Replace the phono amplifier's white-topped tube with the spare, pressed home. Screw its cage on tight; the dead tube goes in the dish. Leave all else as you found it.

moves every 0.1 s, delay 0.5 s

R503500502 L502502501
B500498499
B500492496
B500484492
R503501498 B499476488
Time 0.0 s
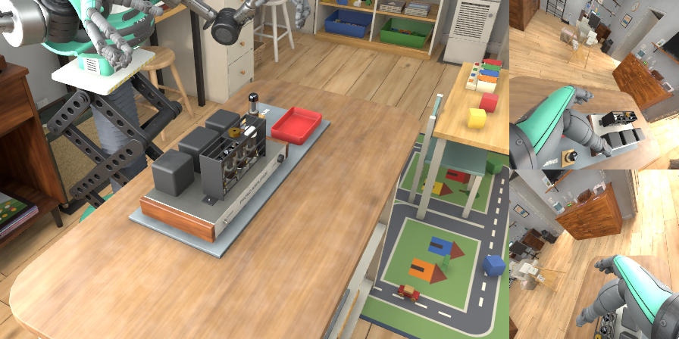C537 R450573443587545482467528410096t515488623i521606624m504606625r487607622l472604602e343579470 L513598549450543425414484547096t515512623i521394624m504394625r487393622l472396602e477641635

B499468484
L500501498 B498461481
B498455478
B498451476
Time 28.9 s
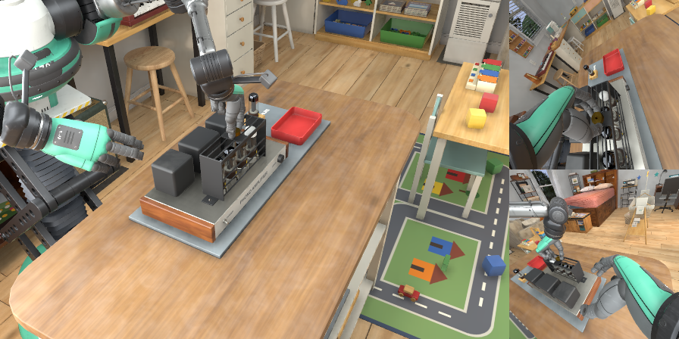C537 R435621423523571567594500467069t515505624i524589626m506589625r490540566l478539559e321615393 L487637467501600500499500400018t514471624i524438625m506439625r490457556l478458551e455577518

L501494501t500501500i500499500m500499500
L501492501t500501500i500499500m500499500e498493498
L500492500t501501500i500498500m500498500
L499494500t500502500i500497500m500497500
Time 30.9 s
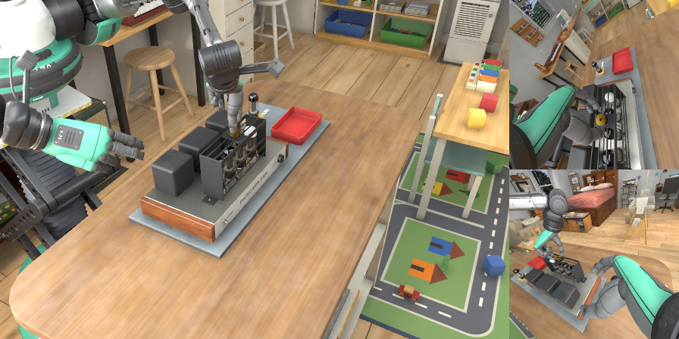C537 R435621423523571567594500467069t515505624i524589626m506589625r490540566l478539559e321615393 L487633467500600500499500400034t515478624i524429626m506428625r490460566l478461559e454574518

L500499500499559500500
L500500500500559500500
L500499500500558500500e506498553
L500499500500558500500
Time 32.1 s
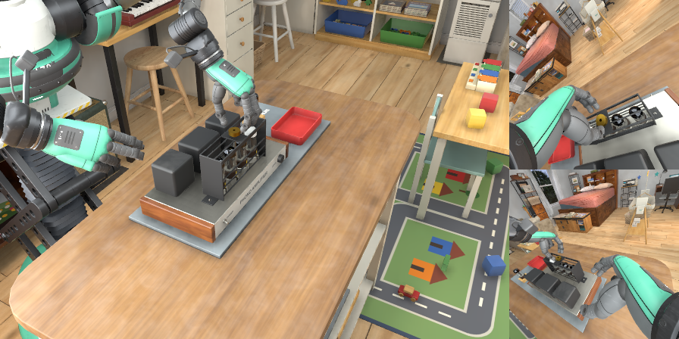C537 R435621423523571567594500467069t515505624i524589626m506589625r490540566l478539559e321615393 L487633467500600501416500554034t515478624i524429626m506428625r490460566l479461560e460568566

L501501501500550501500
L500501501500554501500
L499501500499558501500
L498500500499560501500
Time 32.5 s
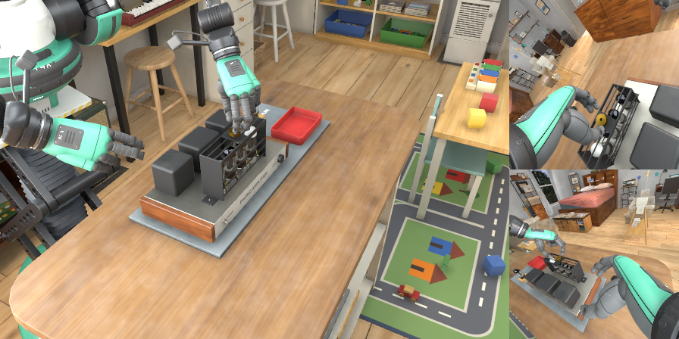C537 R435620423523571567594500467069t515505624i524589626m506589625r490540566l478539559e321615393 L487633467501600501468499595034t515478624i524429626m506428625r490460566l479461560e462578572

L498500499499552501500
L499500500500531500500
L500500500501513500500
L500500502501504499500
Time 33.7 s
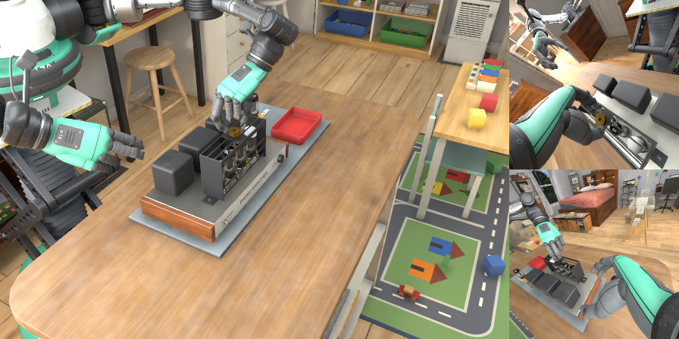C537 R435620423523571567594500467069t515505624i524589626m506589625r490540566l478539559e321615393 L486633467500600500585500553034t515478624i524429626m506428625r490460566l479461560e466590547

L499503500
hold
L500500500
hold
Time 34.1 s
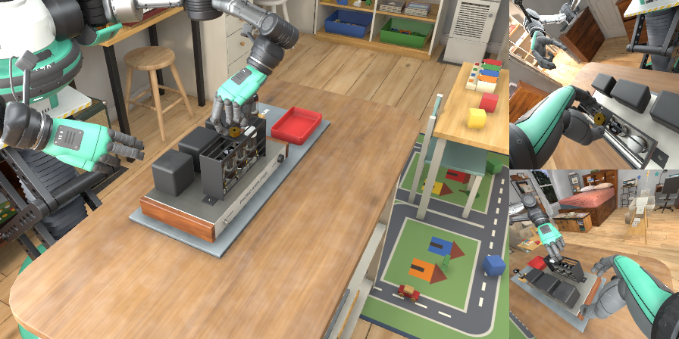C537 R435620423523571567594500467069t515505624i524589626m506589625r490540566l478539559e321615393 L487635467500600500585500553034t515478624i524429626m506428625r490460566l479461560e466591547

hold
hold
hold
hold
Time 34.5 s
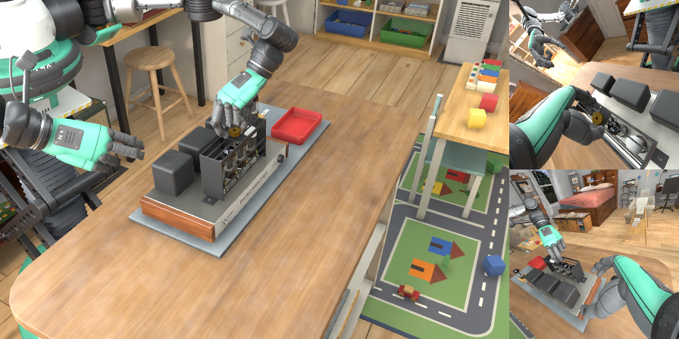C537 R435621423523571567594500467069t515505624i524589626m506589625r490540566l478539559e321615393 L486636467500600500585500553034t515478624i524429626m506428625r490460566l479461560e466591547

L500502500t500496500i500506500m500505500
L499503500500499500500
L499503500t500496500i500506500m500505500
L500501500500498500500t500496500i500506499m500505500
Li500506500m500505500
L500499500500498500500t500501500i500506500m500505500
Li499500500m500505500
L500500500500498500500m500505500
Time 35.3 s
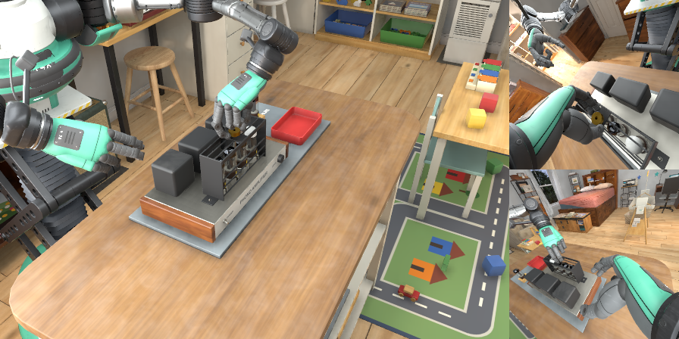C537 R435621423523571567594500467069t515505624i524589626m506589625r490540566l478539559e321615393 L486637467500600500585500553026t515474624i524435626m506433625r490460566l479461560e466591547

Lt501485497i498509497m500506497r500500499l500500499
L500500501500499500500t503473492i498516495m499511494r500500497l500500497
L500500501500499500500t502475492
L500500501500498500500t503473490i498516494m499512494r500500497
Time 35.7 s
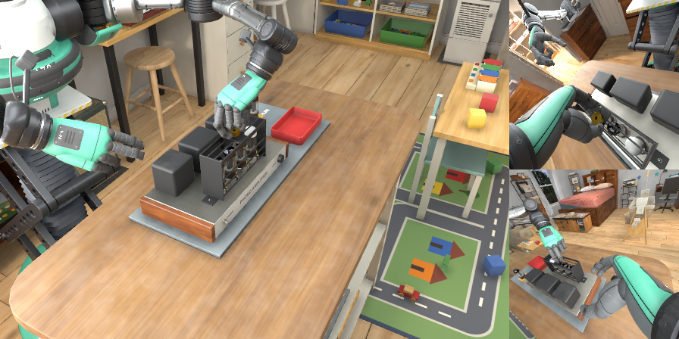C537 R435621423523571567594500467069t515505624i524589626m506589625r490540566l478539559e321615393 L486637467500600500583500555022t515475624i524438626m506438626r490460566l479461560e466592548

Lr500500497l501499498
L500499501500498500500m500511495l501499498
L500499500500495500500t505470489i496518493m500513494r500500497l501499498
L500499500500491500500t505467486i495520492m499515493r500500497l500500498
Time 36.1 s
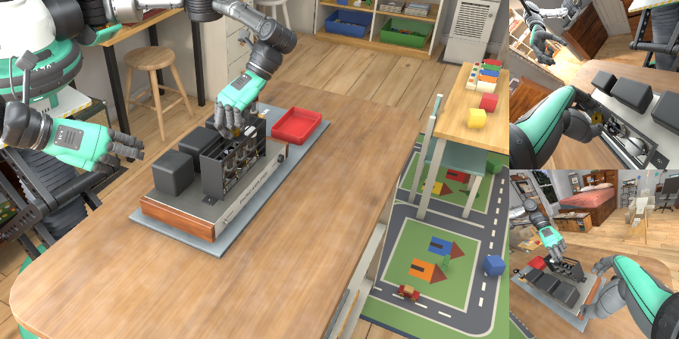C537 R435621423523571567594500467069t515505624i524589626m506589625r490540566l478539559e321615393 L486637467500600500582500557018t514472624i524439626m506440625r490460564l479460557e466592548

L500499501500483500500t505468487i496519492m499514493l500500498
L500499501500476500500t505474490i497516494m499511495r500499497l500500498
L500499500500471499500t505472489i498517493l500500498e497493529
L500499500500470499500t506469487i496519492m499514493l500499498
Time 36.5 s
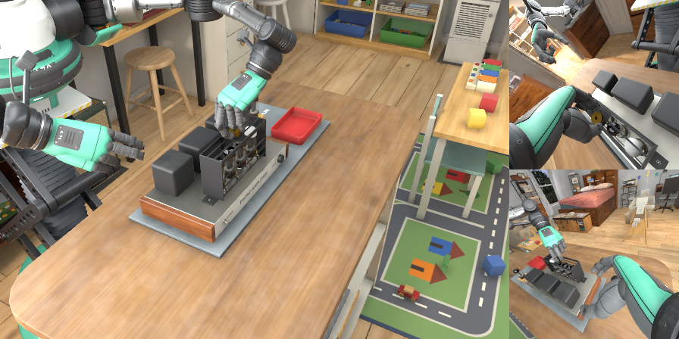C537 R435621423523571567594500467069t515505624i524589626m506589625r490540566l478539559e321615393 L486637467500600500579500562017t514471624i525439626m507440625r490460560l479459555e466592550

L501499501500469500500t507465485i496521491m499515492r499499499
L501499501500470500500t507464484i496522491m499516492l500499499
L501499500500470500500t507467486i496520492m500514493r499499499
L500499500500470500500t508464483i494522490m500515492r500498499
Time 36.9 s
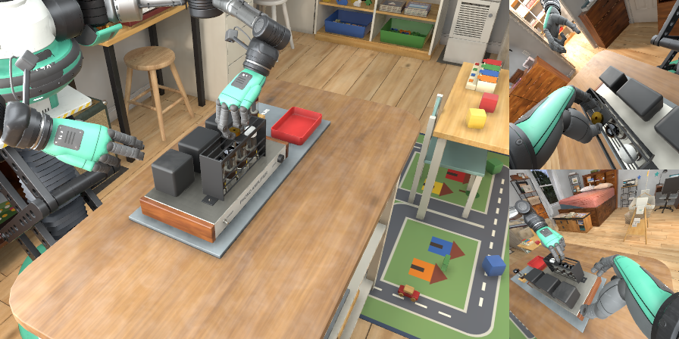C537 R435621423523571567594500467069t515505624i524589626m506589625r490540566l478539559e321615393 L486637467500600500559500581017t514471624i524439626m506440625r491460557l479459552e466591558

L500498500499470499500t507467485i492518492m500513493e495489515
L500499500500470499500t505475491i492515494m500510496
L500498499500470500500t506472488i490515493m500513494
L501498499500471500500t505473490i493517493m501511495
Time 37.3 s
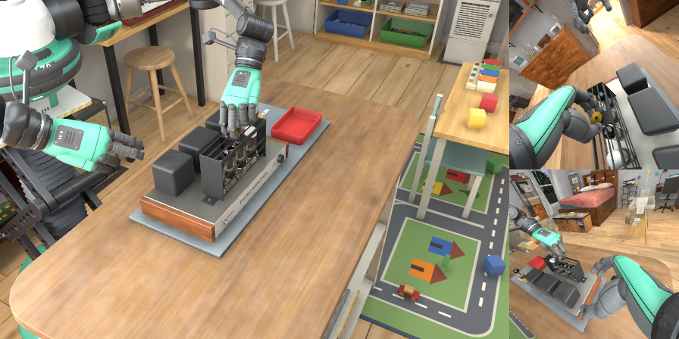C537 R435621423523571567594500467069t515505624i524589626m506589625r490540566l478539559e321615393 L487637467500600501521499598014t514471624i528442625m505441624r490459556l478458551e464589567

L502499500500481500500t503471488i495519492m501512494
L501499500500492500500t502467486i495521491m501512494
Lt502464484i495523490m501514493
hold
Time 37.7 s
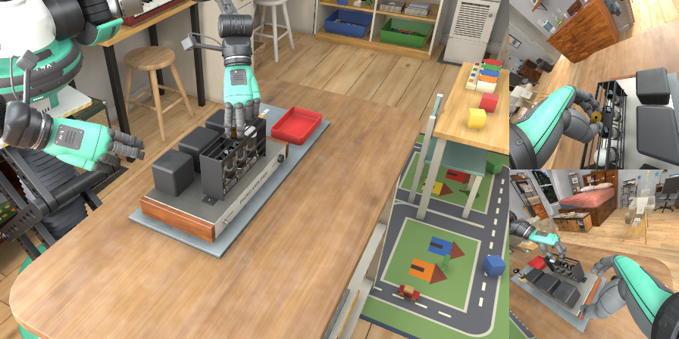C537 R435620423523571567594500467069t515505624i524589626m506589625r490540566l478539559e321615393 L486637467500600500479500598015t517471624i525440626m504441624r490457556l478458551e463585572

Lm500513493
L500498499t500481494i494511496m499507497
L499496499t501500500i497500500m499500500e500495499
L500494500t501501500i497497500m499499500
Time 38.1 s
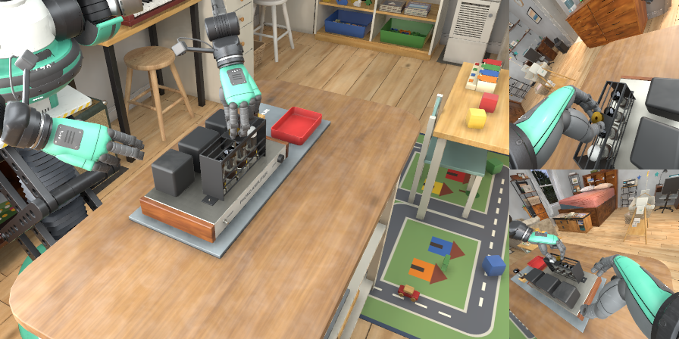C537 R435620423523571567594500467069t515505624i524589626m506589625r490540566l478539559e321615393 L487637467500600500463500593015t519471624i527441626m506441624r490457556l478458551e462583573

L500492500t501501500i499497500m500499500
L500492500t500501499i499497499m500498499
L500494501i499497500m500497500
L500495501t499507500i499490500m500491500r500501504l500501503
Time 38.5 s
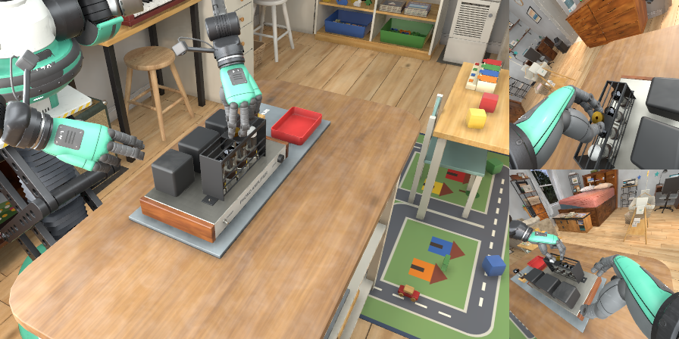C537 R435621423523571567594500467069t515505624i524589626m506589625r490540566l478539559e321615393 L487637467500600500463500593017t518472624i527441626m506440625r490457556l478458551e462583573

L500495500t498505501m500491501
L499496500t497503501i499494500r500502507l501502506
Li499498500
L500499500m501498500r500500504l500500503
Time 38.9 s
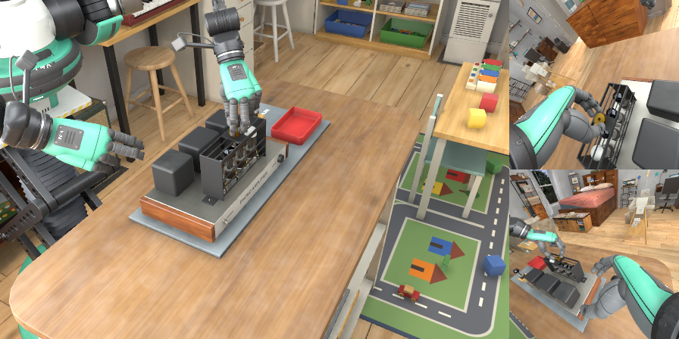C537 R435621423523571567594500467069t515505624i524589626m506589625r490540566l478539559e321615393 L487634467500600500463500593023t518474624i525436625m506437624r490457556l478458551e462582573

Lr500500502l500500502
Lr500500502l500500502
hold
hold
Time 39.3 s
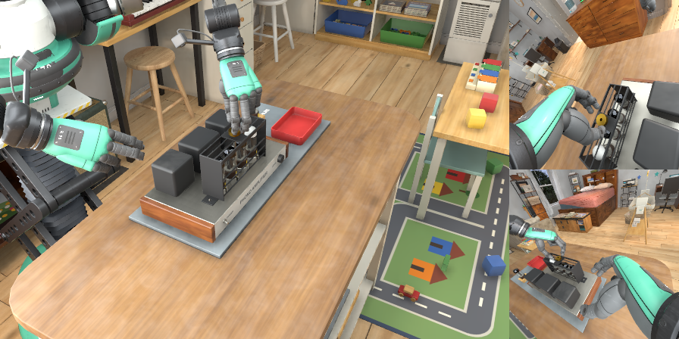C537 R435621423523571567594500467069t515505624i524589626m506589625r490540566l478539559e321615393 L487633467500600500463500593035t516479625i524429625m506429625r490459562l479460556e462581573

L499500501500518500500r500501501
L499500501500537500500
L500500500500548500500
L500500499500549500500
L499500499499549500500e508509470
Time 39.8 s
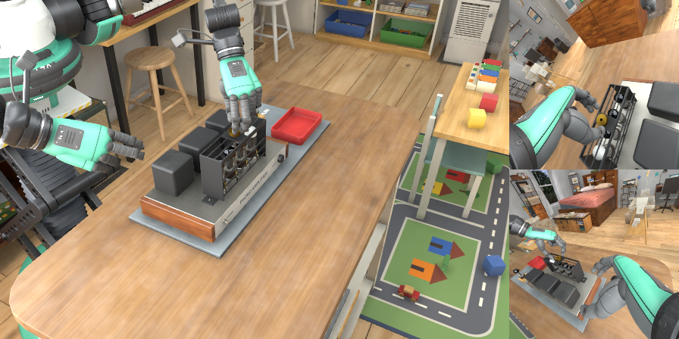C537 R435621423523571567594500467069t515505624i524589626m506589625r490540566l478539559e321615393 L487633467500600500463500593035t515478625i524428625m507428625r490459565l478460559e462581572

L498500500499549500500
L498499500499549500500
L499500500500546500500
L499500500500531500500
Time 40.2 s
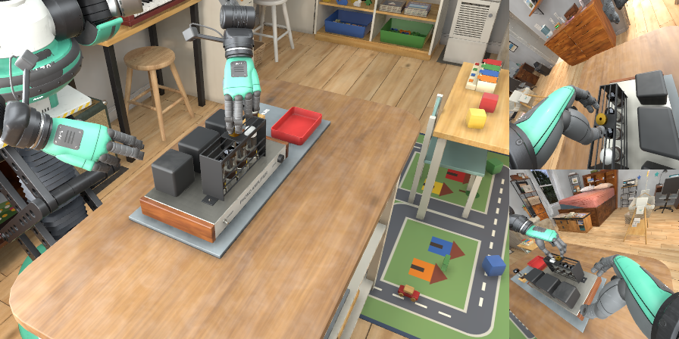C537 R435620423523571567594500467069t515505624i524589626m506589625r490540566l478539559e321615393 L487633467500600501511499599035t515478625i524428625m507428625r490460566l478460559e464587568

L500500500501514500500
L500499501501504500500
L500499501500502500500
L500500500500502500500
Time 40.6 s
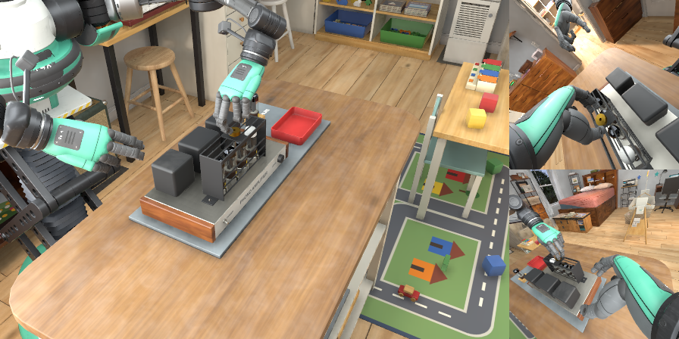C537 R435620423523571567594500467069t515505624i524589626m506589625r490540566l478539559e321615393 L486633467500600500576500565035t515478625i524428625m507428625r490460566l478460559e466590552

L500501499500502500500
L500503500e500497498
L500505501
L500506501500500499500
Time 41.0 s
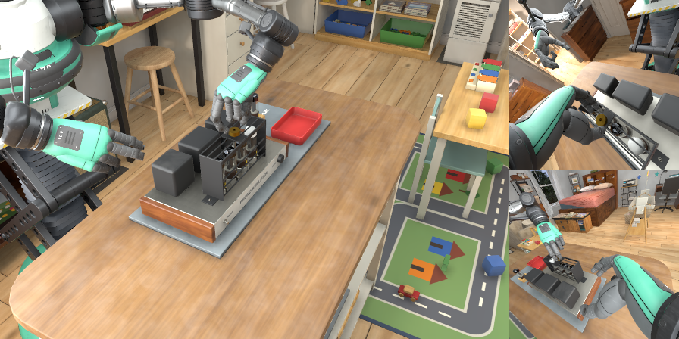C537 R435620423523571567594500467069t515505624i524589626m506589625r490540566l478539559e321615393 L486633467500600500584500554035t515478625i524428625m507428625r490460566l478460559e466590547

L500507500
L500505500
L500504500
hold
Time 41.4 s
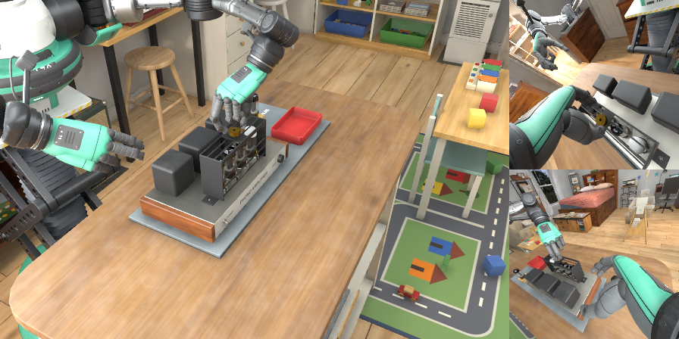C537 R435621423523571567594500467069t515505624i524589626m506589625r490540566l478539559e321615393 L486633467500600500585500553035t515478625i524428625m507428625r490460566l478460559e466590547

hold
hold
hold
hold
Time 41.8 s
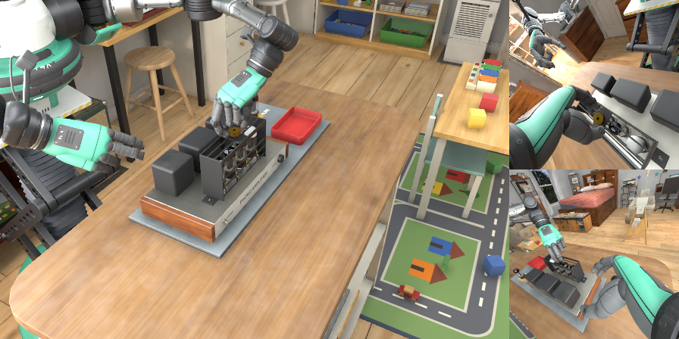C537 R435621423523571567594500467069t515505624i524589626m506589625r490540566l478539559e321615393 L486636467500600500585500553035t515478625i524428625m507428625r490460566l478460559e466591547

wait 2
L499501500t500494500i500505500m500505500
L499503500500499500500
Lt500494500i500506500
L500501500500498500500t500499500i500506500m500505500
Li500506500m500505500
L499500500500498500500i500506500m500505500
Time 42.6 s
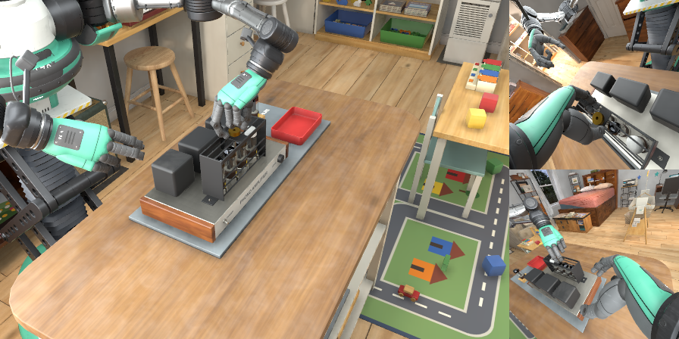C537 R435621423523571567594500467069t515505624i524589626m506589625r490540566l478539559e321615393 L486636467501600500585500553033t515477625i524429626m507429625r490460566l478460559e466591547

Li500501500m500505500
L500500500500495500500m500505500
L501500500500476500500t500497499i499502499m499500500
L502500501500455500500t501489497i499506498m499502498r500500499e498493544
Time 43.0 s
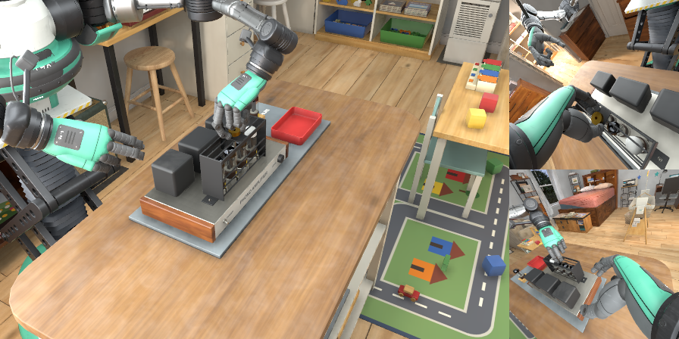C537 R435621423523571567594500467069t515505624i524589626m506589625r490540566l478539559e321615393 L486637467501600500584499554023t515474625i524437626m507436625r490460566l478460559e466591548

L502499502500443500500t501482495i499509497m499505497r500500497l500500498
L501498501500442500500t503478494i498512497m500510496l501500497
L500498500499445500500i498513496m500510496r500500497
L500498500499449499500t504481495r500500497l501499498
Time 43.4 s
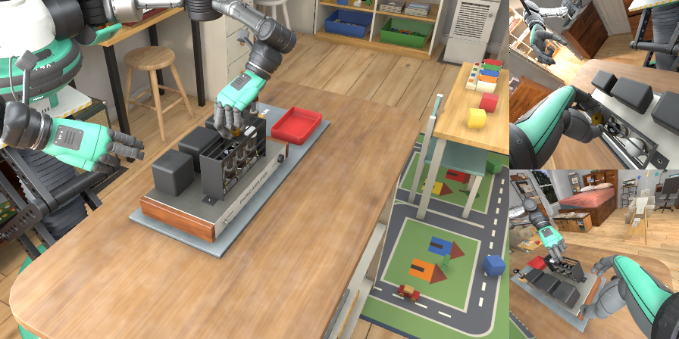C537 R435621423523571567594500467069t515505624i524589626m506589625r490540566l478539559e321615393 L486637466501600501576499565021t515475625i524438626m507439626r490460566l478460559e466591551

L500498500499451499500r500500497l500500498e494481514
L500498500500452499500r500500497l500500498
L500498500500452499500
L500499500500448499500t505480494i497512496r500499497l500499498e504495485
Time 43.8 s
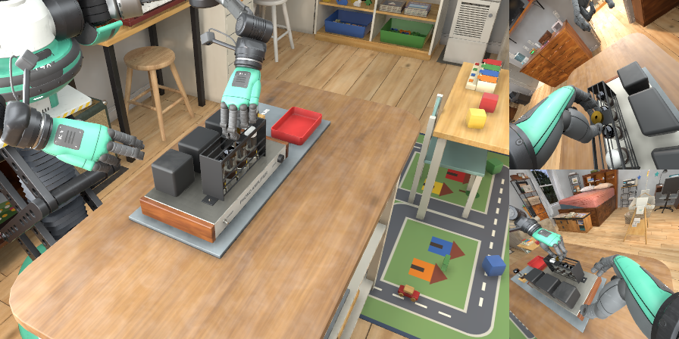C537 R435621423523571567594500467069t515505624i524589626m506589625r490540566l478539559e321615393 L487638467500600501501499600018t513472624i525439626m506439625r490460563l479460556e464587569

L500498500500443499500
L500498500500440499500e506491460
L500498499501440499500r499499498l500499498
L500498499501440499500e501488444
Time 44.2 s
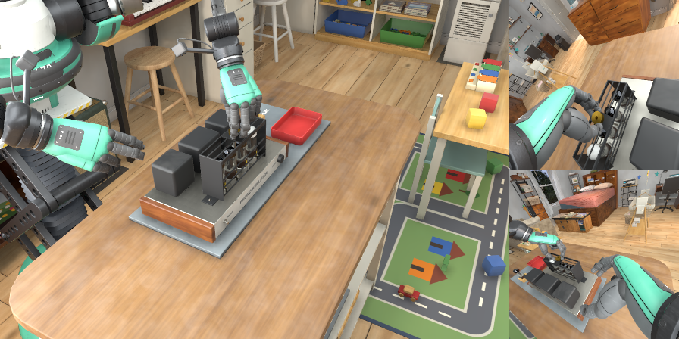C537 R435621423523571567594500467069t515505624i524589626m506589625r490540566l478539559e321615393 L487637467500600501446499584018t513472624i525439626m506439625r490460560l479460554e462581571

L500499499501440499500e497488444
L500498499501440499500t505480494r500498499
L500499499501440500500e492498445
Re500501500 L500499499501440500500e485491446
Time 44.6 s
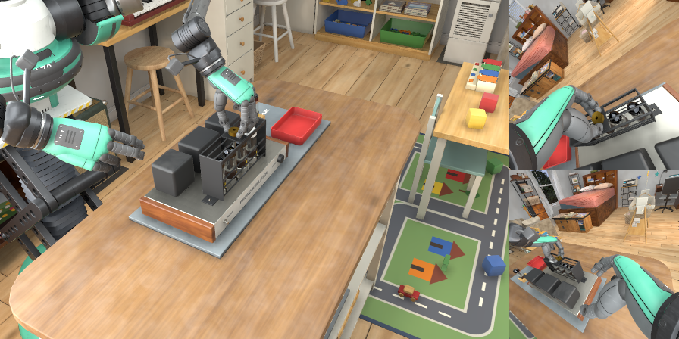C537 R435621423523571567594500467069t515505624i524589626m506589625r490540566l478539559e321615393 L487637467500600500402500521018t514472624i524439626m506440625r490459557l478459552e464578558

L500499499501440500500e482491450
Re500500499 L500499499501440499500e483499455
L500499499501444500500t506479494i497512496
L500499499501463500500
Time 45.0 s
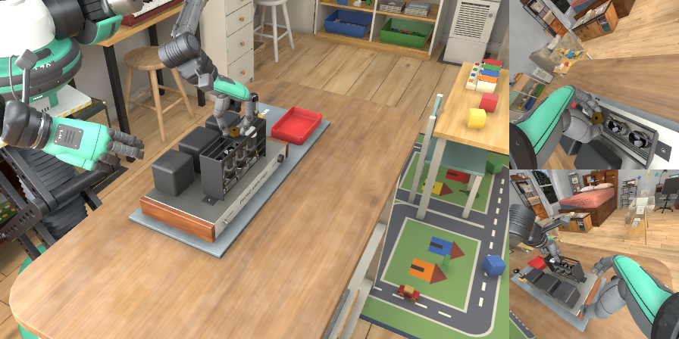C537 R435621423523571567594500467069t515505624i524589626m506589625r490540566l478539559e321615393 L487637468500600500418499442018t514472624i524439626m506440625r490457556l478458551e462576537

L501499499500484500500
hold
L501499500
hold
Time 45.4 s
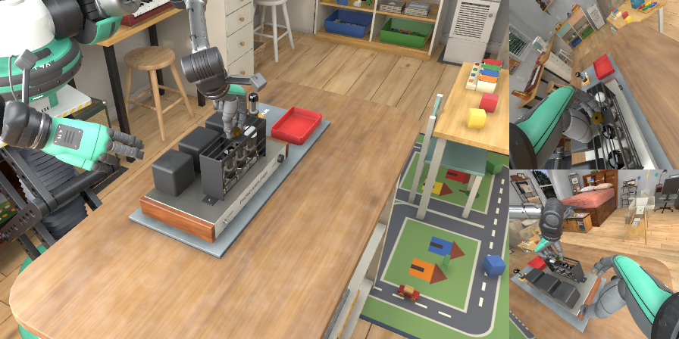C537 R435621423523571567594500467069t515505624i524589626m506589625r490540566l478539559e321615393 L486637468500600500485500401018t514472624i524439626m506440625r490457556l478458551e455575520

Lt505480494i498514495
hold
hold
hold
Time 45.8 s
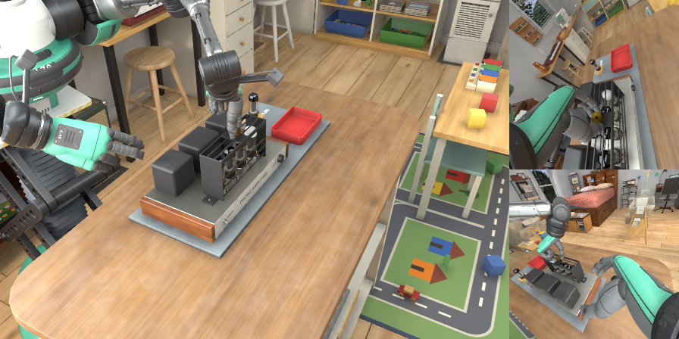C537 R435620423523571567594500467069t515505624i524589626m506589625r490540566l478539559e321615393 L486637467500600500499500400018t515472624i523438626m506440625r490457556l478458551e455577518

L502497500t502490498i499507498m500504499
L502496500500501500500t499500500i500501500m500501500
L502496500t500501500i500499500m500499500
L501496500500505500500t500501500i500498500m500499500
L501497500500523500500t501501499i500498499m500498499e501487511
L501499500500544500500t501502499i500497499m500498499
L500499500500556500500t501505499i500493499m500492499r500501504l501502502e504475531
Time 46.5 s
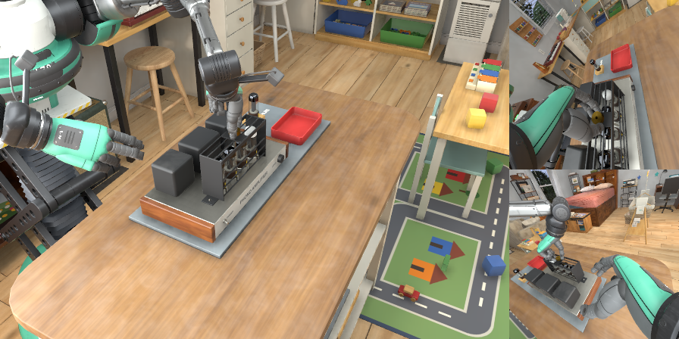C537 R435621423523571567594500467069t515505624i524589626m506589625r490540566l478539559e321615393 L487637467500600500499500400019t515473625i523438626m506439626r490457556l478458551e455577518

L500500500500558500500t500503500i500494500m500492499l501503503
L500499500500557500500t500501500i500496500m500494500r500502507l500501504
L501498499499557500500m500499500l500501503e506488545
L499500500499558500500m500501501r500500504
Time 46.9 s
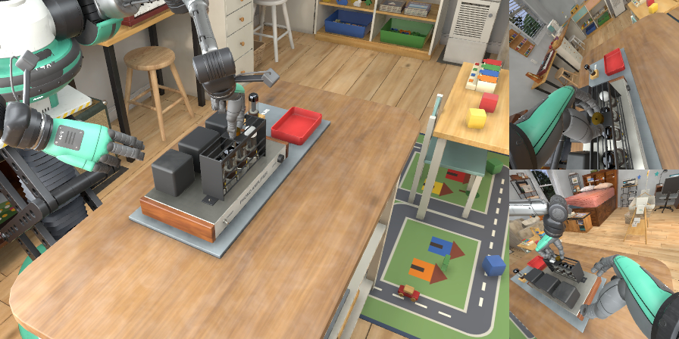C537 R435620423523571567594500467069t515505624i524589626m506589625r490540566l478539559e321614393 L487636467500600500469500405024t515474624i524435626m506436625r490457556l478458551e456573522

L499500500500558500500r500500502l500500502e504498552
L499500500500558500500r500500502l500500502
L500500500500557501500e501510551
L500500500499556501500r500500502l501500502
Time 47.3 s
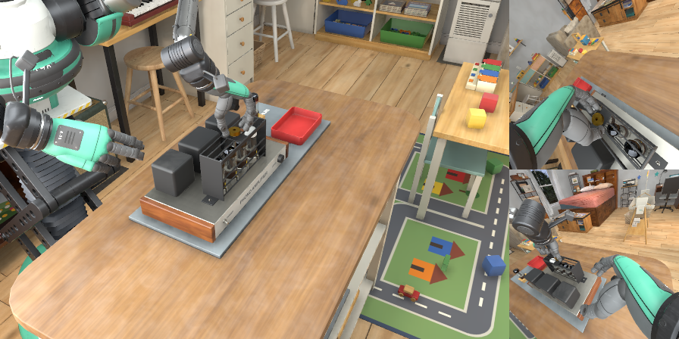C537 R435621423523571567594500467069t515505624i524589626m506589625r490540566l478539559e321615393 L487636467500600500410500456033t515477624i524430625m506429625r490459562l478460555e459566538

L501500500499555500500r500501501
L501500501499551500500l501500502e500519529
L501500501499547501500l500500501
L500500500499545501500
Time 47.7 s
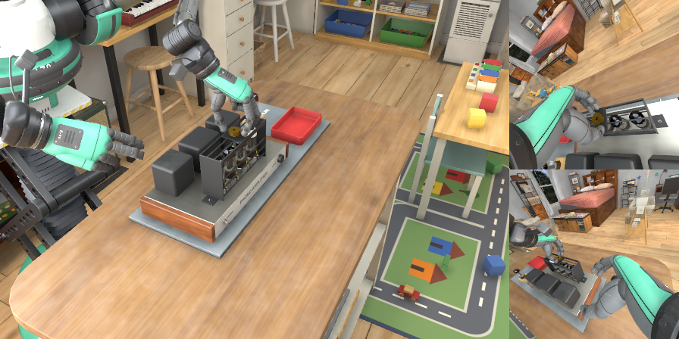C537 R435621423523571567594500467069t515505624i524589626m506589625r490540566l478539559e321615393 L487636467500600501406500535032t515477624i524430625m506430625r490459565l478461557e460567559

Re500500500 L500501499500545501500e507531501
L500501499500546501500e509538494
L501502501500550501500
L500501501499555501500
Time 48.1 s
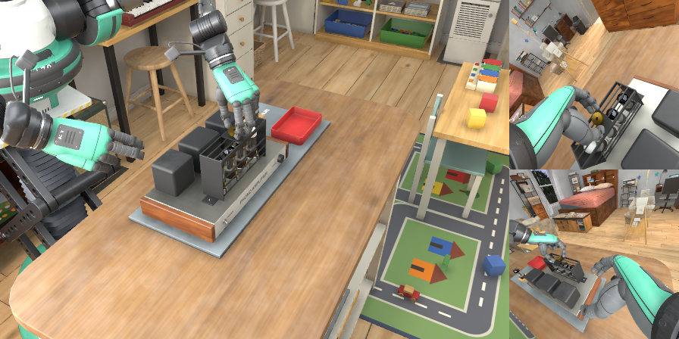C537 R435620423523571567594500467069t515505624i524589626m506589625r490540566l478539559e321615393 L486636467501600501453500588032t515477624i524430625m506430625r490460566l479461559e461574571

L499500500499558500500
L498500499499557500500
L498500499500545500500
L499500500500529500500
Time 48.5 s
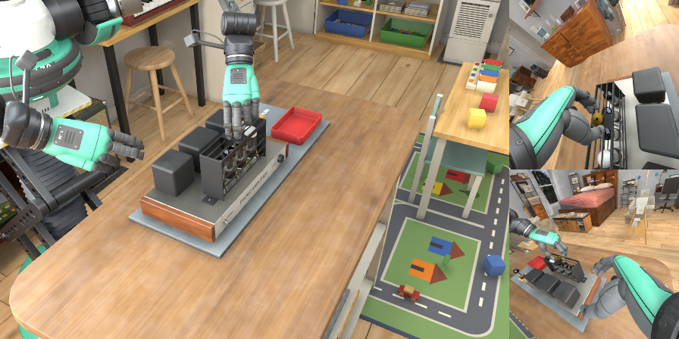C537 R435620423523571567594500467069t515505624i524589626m506589625r490540566l478539559e321615393 L487636467500600501515499599032t515477624i524430625m506430625r490460566l479461559e464587568

L500499501501514500500
hold
hold
hold
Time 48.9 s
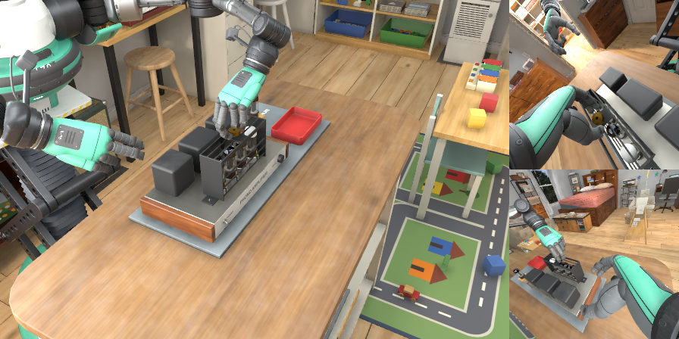C537 R435621423523571567594500467069t515505624i524589626m506589625r490540566l478539559e321615393 L486636467500600499578500563032t515477624i524430625m506430625r490460566l479461559e466592551

hold
hold
hold
hold
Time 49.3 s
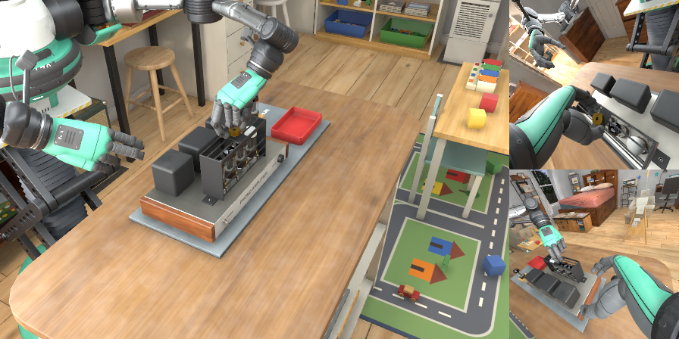C537 R435621423523571567594500467069t515505624i524589626m506589625r490540566l478539559e321615393 L486636467500600500585500553032t515477624i524430625m506430625r490460566l479461559e466592546

L500502500t500496501i500505500m500505500e500497500
L500503500500499500500
L500503500t500496500i500505500m500505500
L500501501500498500500t500494500i500505500m500505500
Lt500499500i500505500m500505500
L500499500500495500500i500505500m500505500
L500500500500476499500t500496499i500501499m500501499
